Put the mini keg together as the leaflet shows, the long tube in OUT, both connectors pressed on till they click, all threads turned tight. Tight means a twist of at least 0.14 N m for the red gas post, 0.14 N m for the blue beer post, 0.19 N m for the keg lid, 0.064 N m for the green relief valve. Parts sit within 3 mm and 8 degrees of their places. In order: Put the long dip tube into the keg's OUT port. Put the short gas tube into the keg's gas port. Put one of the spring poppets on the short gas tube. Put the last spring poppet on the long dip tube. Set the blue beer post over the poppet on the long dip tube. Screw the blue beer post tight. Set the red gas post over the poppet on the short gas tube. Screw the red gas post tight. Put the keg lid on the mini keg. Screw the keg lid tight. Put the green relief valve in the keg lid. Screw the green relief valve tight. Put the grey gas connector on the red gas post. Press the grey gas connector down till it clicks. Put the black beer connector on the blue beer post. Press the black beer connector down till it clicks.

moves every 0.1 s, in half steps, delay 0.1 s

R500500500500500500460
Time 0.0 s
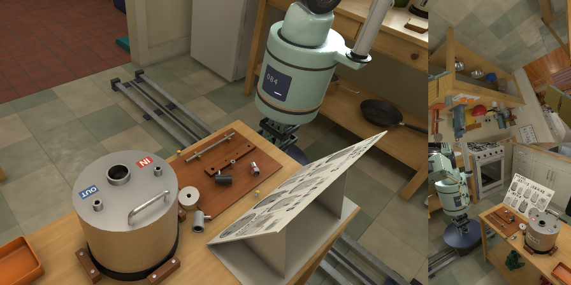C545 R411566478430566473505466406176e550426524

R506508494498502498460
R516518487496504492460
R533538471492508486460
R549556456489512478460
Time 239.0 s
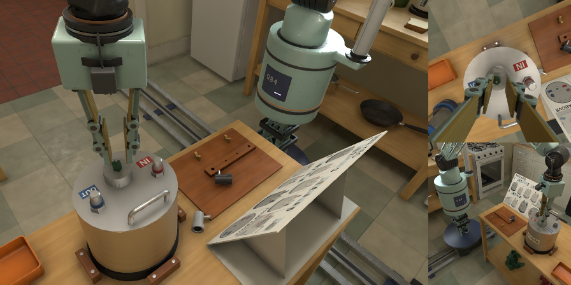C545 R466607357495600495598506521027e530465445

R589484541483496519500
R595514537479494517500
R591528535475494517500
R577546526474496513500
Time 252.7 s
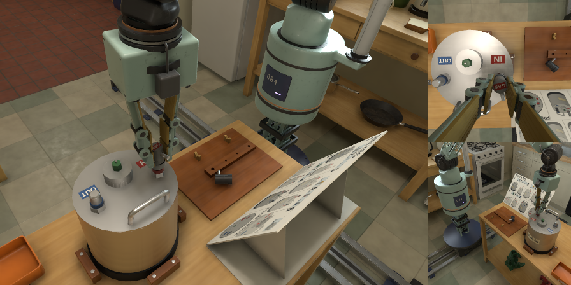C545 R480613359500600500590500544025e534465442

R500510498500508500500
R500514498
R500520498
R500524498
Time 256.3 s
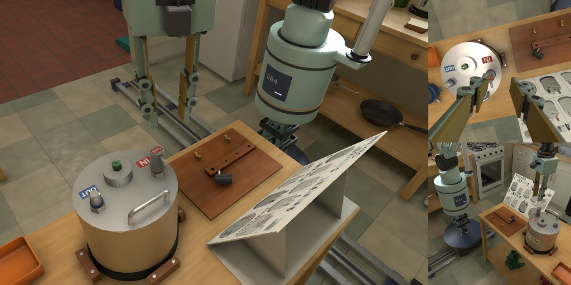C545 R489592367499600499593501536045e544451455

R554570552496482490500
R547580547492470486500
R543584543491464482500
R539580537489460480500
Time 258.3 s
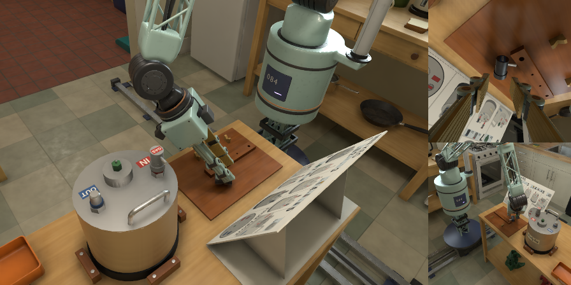C545 R521662395556583501499500600045e509488436

hold
R500500500
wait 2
R500504500
hold
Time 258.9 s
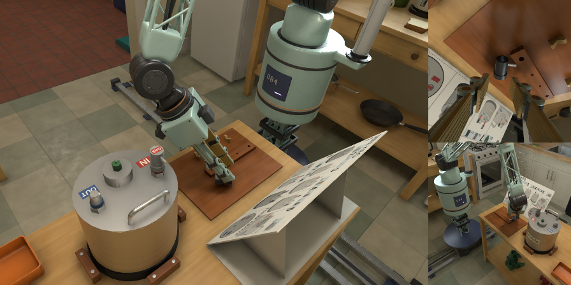C545 R521662396556583501499500600045e509487436

hold
hold
R504514500
R508528500
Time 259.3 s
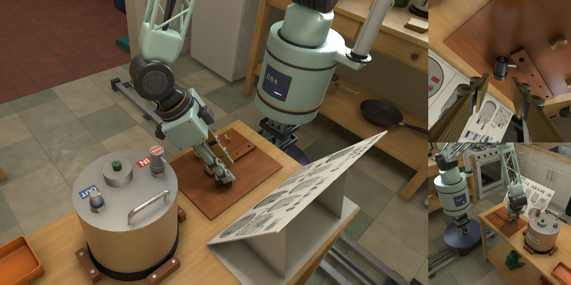C545 R521663396556583501499500600045e509488436

R510534498
R510530500498498500500
R506518500
hold
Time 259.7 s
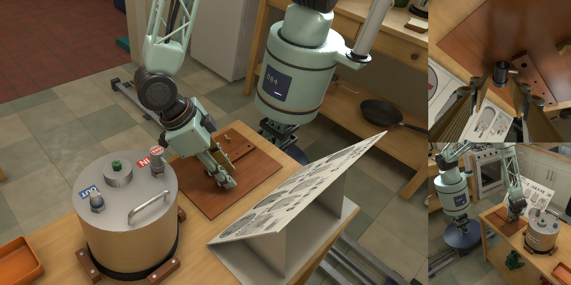C545 R523670395556583501498500600045e507493433

R500500500500502500500
hold
R500500500500500500460
R500500500500500500460
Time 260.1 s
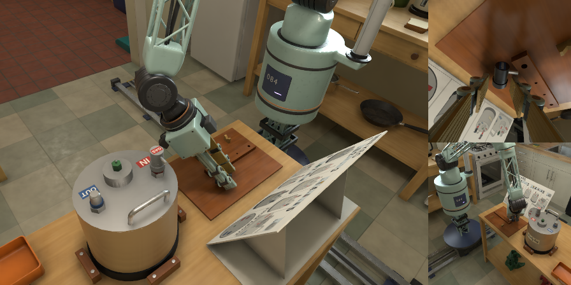C545 R523670396556583501498500600045e507493433

R498500500500500500460
R498500500500500500460
R500500500
hold
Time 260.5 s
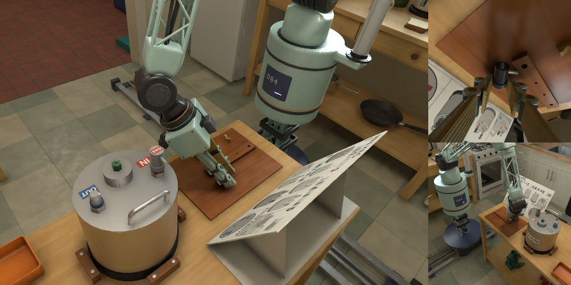C545 R523670395557582501498500600030e507493433

R500496500
R500482500
R500462500500500504500
R498432498502502512500
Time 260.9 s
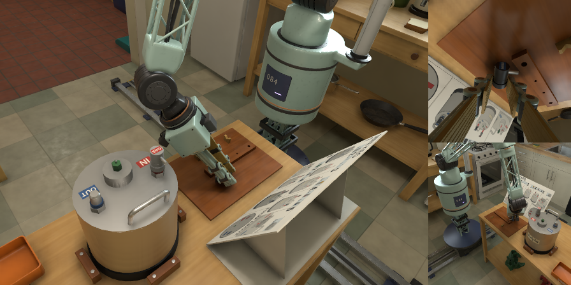C545 R523666395556583500499501600030e509489435

R496406496505502520500
R490394492505502526500
R486396488507502528500
R483398483507504530500
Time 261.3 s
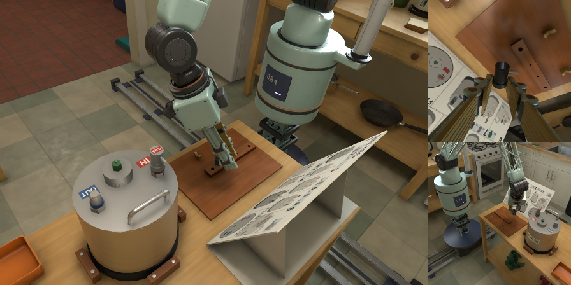C545 R521645394540592501502498600030e525468444

R477400475507504534500
R469400471509504540500
R463406465509506544500
R457414457508506548500
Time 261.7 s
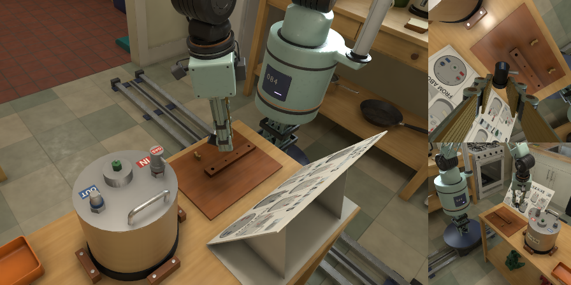C545 R515624388514599504507495600030e544453452

R450420450508506550500
R444428442508506554500
R438436438508508556500
R432448432508508558500
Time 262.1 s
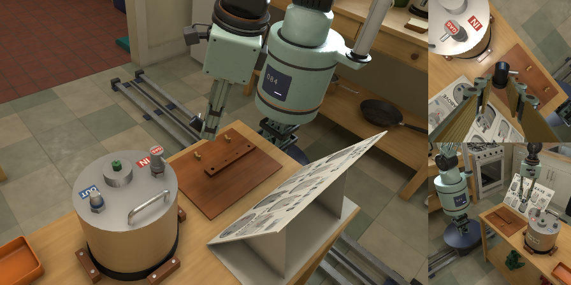C545 R503608377480597510515493599030e557449451

R426458428508506558500
R424470426508506556500
R424478424508506554500
R422490422506504552500
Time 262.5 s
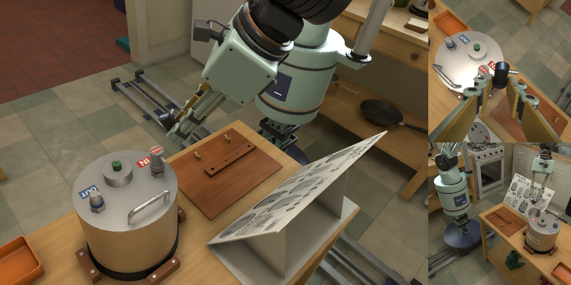C545 R488600362448583518523493597030e562459436

R422500422504504548500
R420510423505502544500
R422520424505502540500
R426534428503500536500
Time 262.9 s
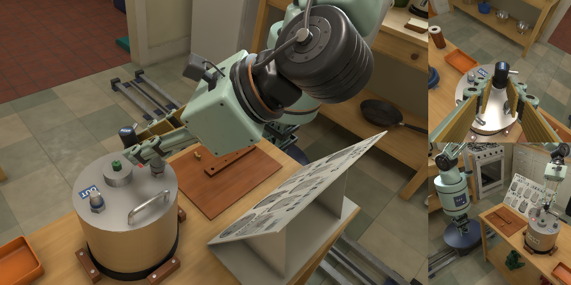C545 R474601348430567524528496596030e561472422

R432542434503498532500
R450548450501498526500
R469546469501498520500
R484536486
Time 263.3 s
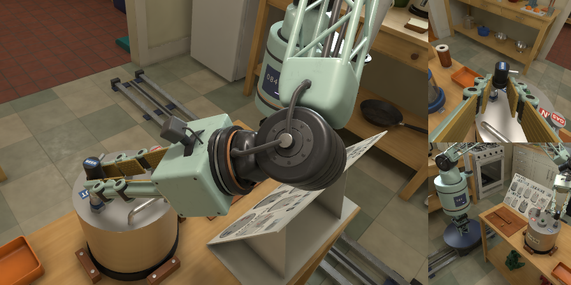C545 R461610335419552527531499595030e556497404

R494524496
R498512500
hold
hold
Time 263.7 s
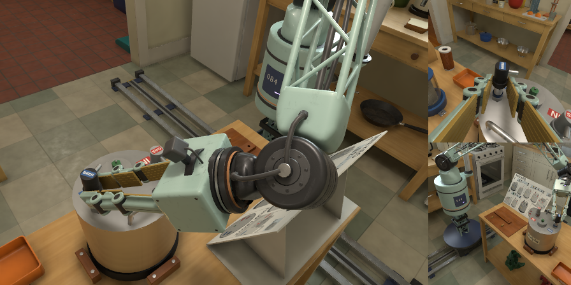C545 R460613334417550526530500596030e556499402

hold
R500506500
R502514500498500500500
R500518500
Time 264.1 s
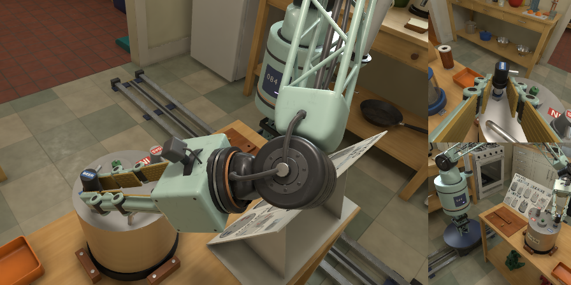C545 R460614334418550526530500595030e556500402

R500518500
R500518500
R502518500
R500512502
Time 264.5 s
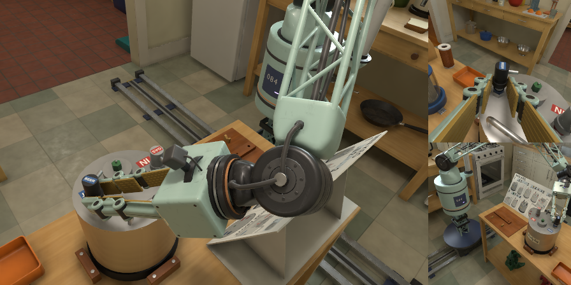C545 R460618334417550525530501595030e556502401

hold
hold
hold
R500504500500500500514
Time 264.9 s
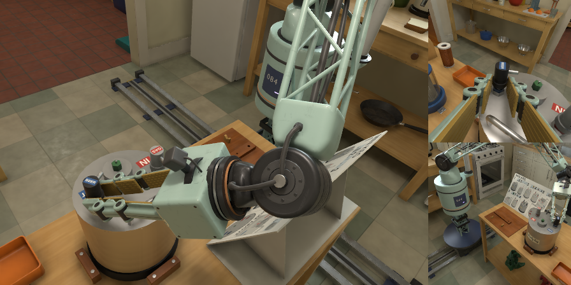C545 R460618334417550525530501595030e556502401

hold
hold
hold
hold
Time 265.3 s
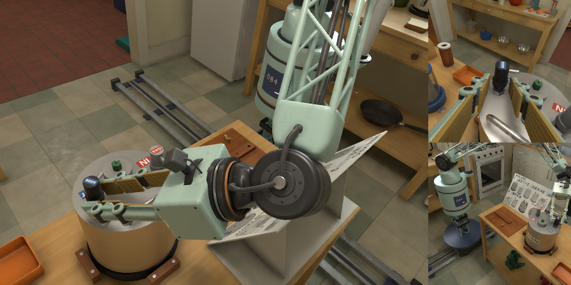C545 R460619334417550525530501595045e556502401

hold
R506496498
R518488495
R526476493506498492500
R528464491515494476500
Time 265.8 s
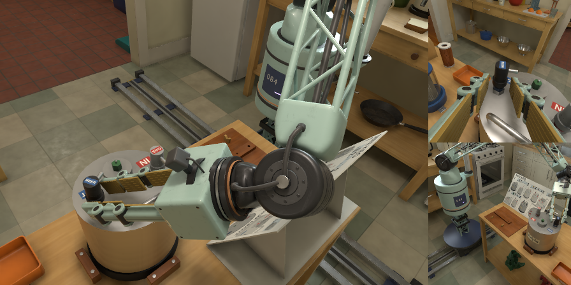C545 R463617333417550525529500596045e558500401

R522460493521490465500
R512462496523486457500
R504472498524480451500
R498474500520476449500
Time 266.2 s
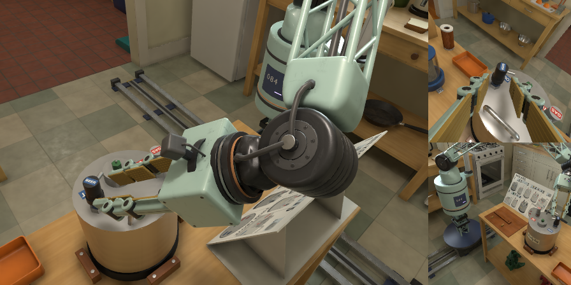C545 R467610332430566528518478596045e554493407

R496476500516474450500
R492480502514470450500
R488482502510466450500
R486482504506464450500
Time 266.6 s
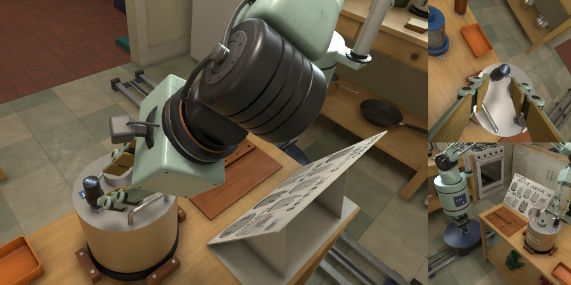C545 R466605333451584525487465593045e545488414

R484486505502460452500
R482486505495458454500
R480484507491458456500
R474488507487456460500
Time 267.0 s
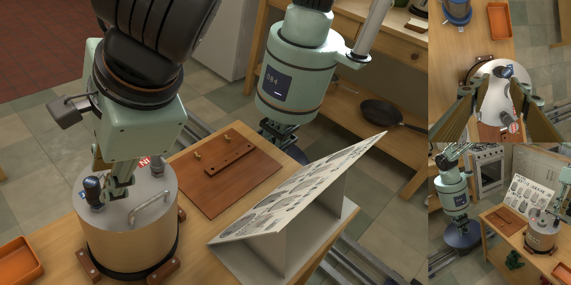C545 R463602334475596515451474583045e534485422

R468500507485456464500
R464512509483460467500
R470532507487472476500
R484552505492486488500
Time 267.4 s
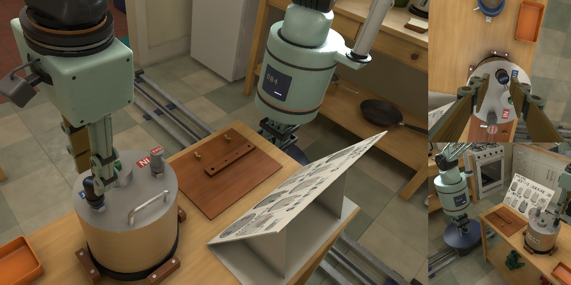C545 R456603335497600502424496565045e521487428

R496554500
R500538500
R500516500
hold
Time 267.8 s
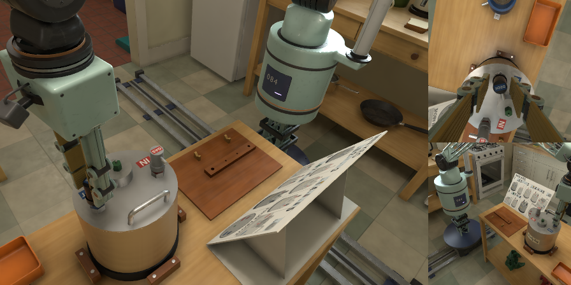C545 R455612336500600500422500562045e519489427

R500502500
hold
hold
R500500500500500500460
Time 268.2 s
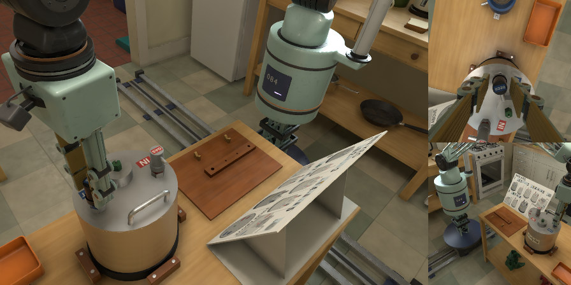C545 R455612336500600500422500562045e519489427

R500500500500500500460
R500500500500500500460
R500500500500500500467
hold
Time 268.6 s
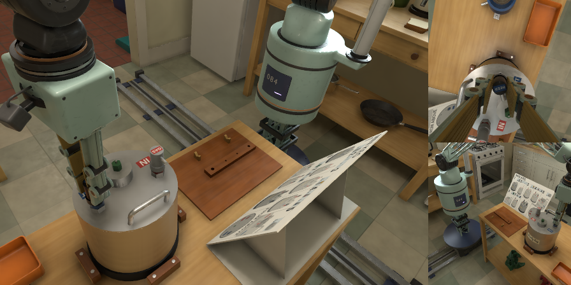C545 R455612336500600500422500562026e519489427

hold
R500500500500520500500
R500500500500552500500
R500500500500574500500
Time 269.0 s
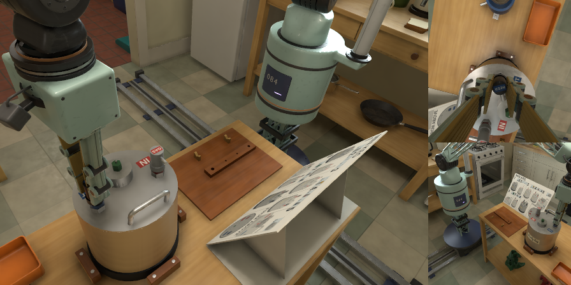C545 R455612336500600500429500571025e519489427

R500500500500582500500
R500500500500582500500
R500500500498582500500
R500500500498582500500
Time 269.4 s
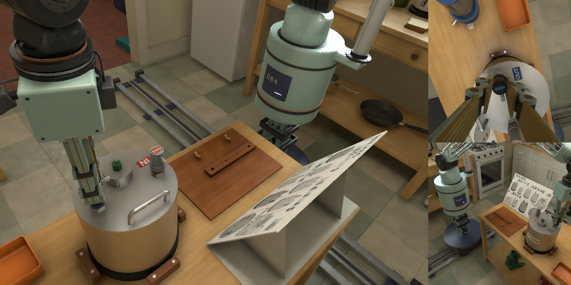C545 R455613336500600500482500598025e519489427

R500498500500582500500
R500498500500582500500
R500500500500582500500
R500500500500582500500
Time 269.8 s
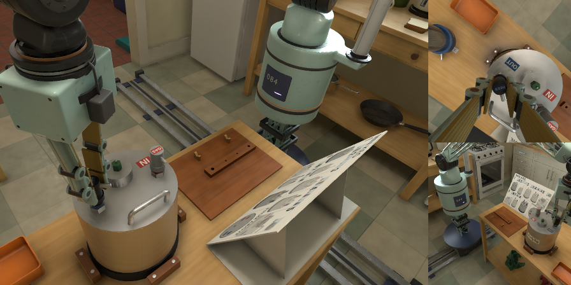C545 R455612336500600500542500591025e519489427

R500500500500582500500
R500500500500582500500
R498500500500576500500
R498504500500548500500
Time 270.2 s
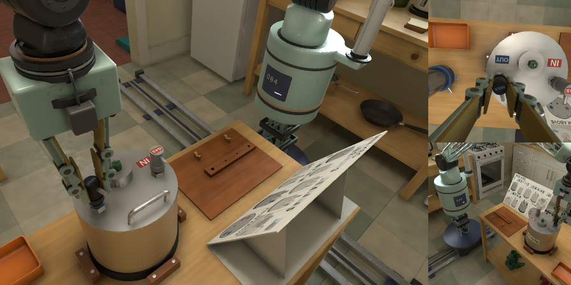C545 R455612336500600500587500550025e519489427

R500508500
R500512500
R500518500
R498522500
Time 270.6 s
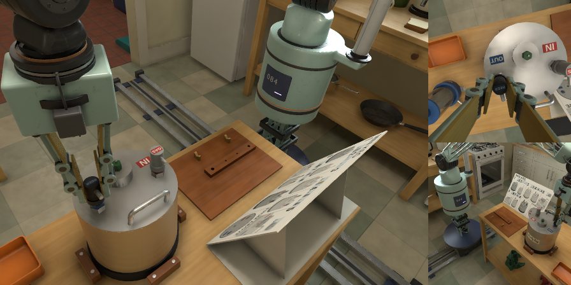C545 R455613336500600500593500537025e519489427

R498526500
R500530500
R500532500
hold
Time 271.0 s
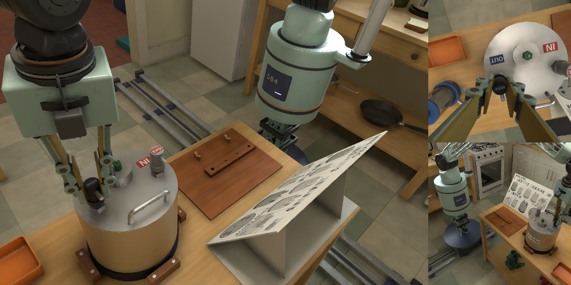C545 R455615336500600500593500537026e518490427

hold
R498516500
R500510500
R500502500
R500496500
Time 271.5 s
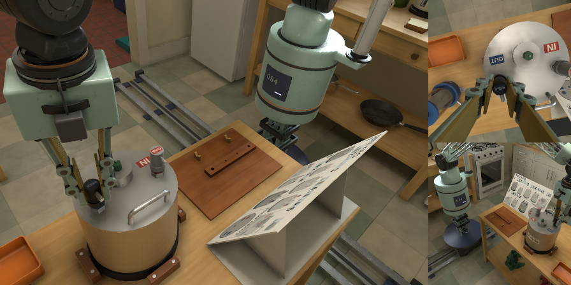C545 R455615336500600500593500537025e519490427

hold
hold
R500496500500500500500
R500496500500500500523
hold
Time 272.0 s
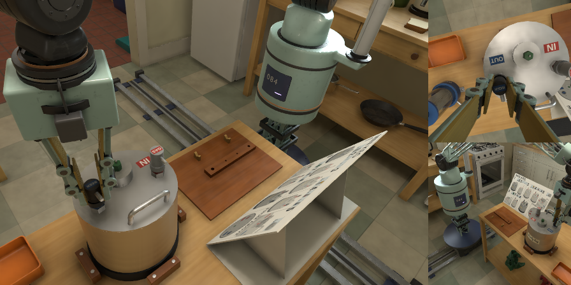C545 R455615336500600500593500537025e519490427

hold
hold
hold
hold
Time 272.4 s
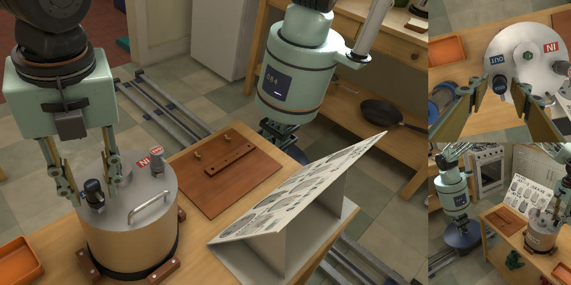C545 R455614336500600500593500537048e519490427

R500496500
R500476500
R500452500
R500432500
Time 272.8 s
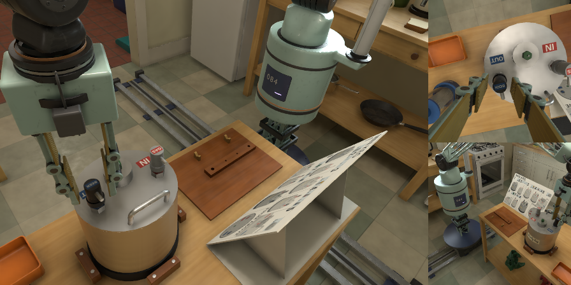C545 R455609336500600500593500537048e519488428

R500428500
R500426500
R500432500
R500458500
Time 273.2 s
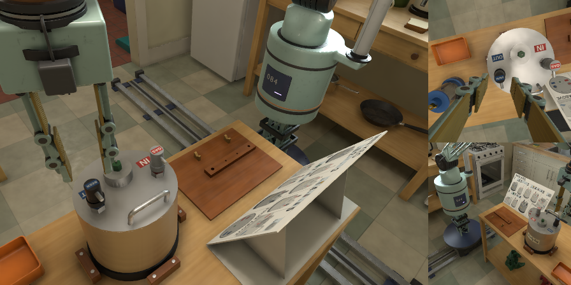C545 R455593336500600500593501537048e521483431

R500486500
hold
hold
hold
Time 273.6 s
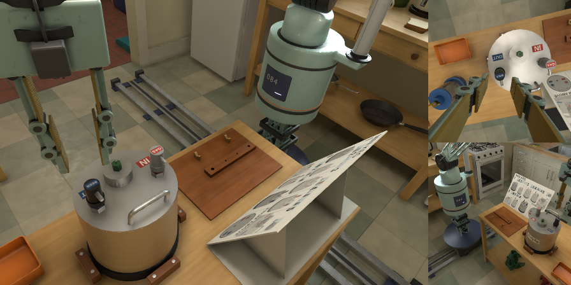C545 R455592336500600500593500537048e521483431

hold
hold
hold
hold
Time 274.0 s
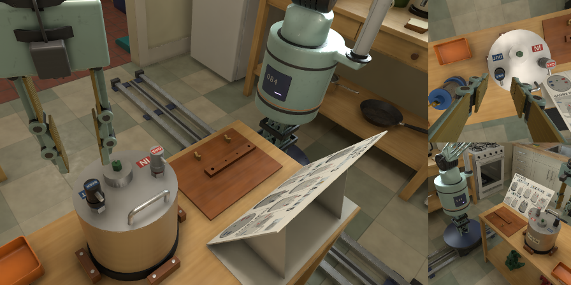C545 R455592336500600500593500537048e521483431

hold
hold
hold
hold
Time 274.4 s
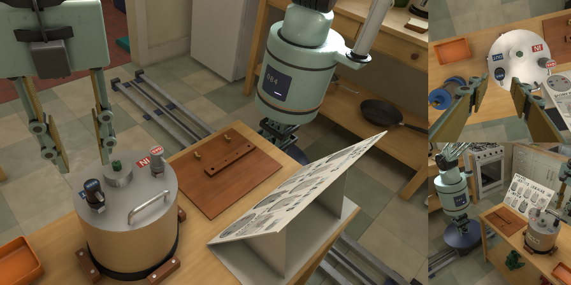C545 R455592336500600500593500537048e521483431

done
